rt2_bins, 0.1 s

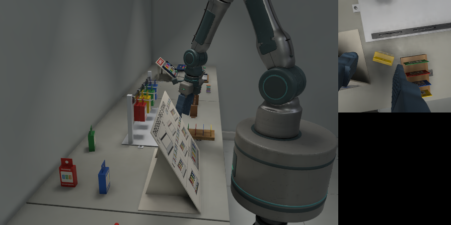R 403 -171 143, 15 -4 -99, -28 -96 0, 63. Base. Camera 127 1090 611, 25 -90 -34, -96 -27 1

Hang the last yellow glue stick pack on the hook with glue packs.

0 127 128 125 128 128 128 77 128 128 128
